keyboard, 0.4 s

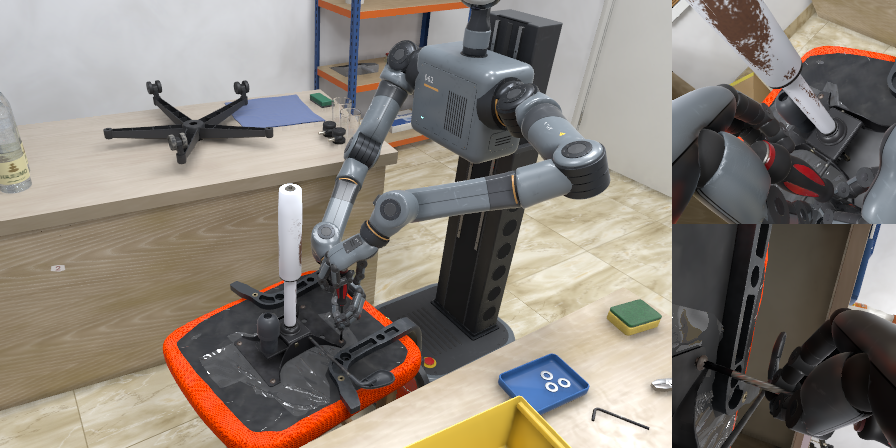R 36 891 963, -32 51 -80, 93 0 -37, 0, tips 16 44 122, 24 52 125, 6 51 124, -12 45 120. L 39 760 954, 3 100 9, 97 -5 25, 44, tips 17 -17 123, 26 -76 124, 6 -77 124, -13 -40 67. Camera 1584, 2 54 84, 100 -3 0

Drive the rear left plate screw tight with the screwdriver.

L> r1 k1 q45 l4 x1
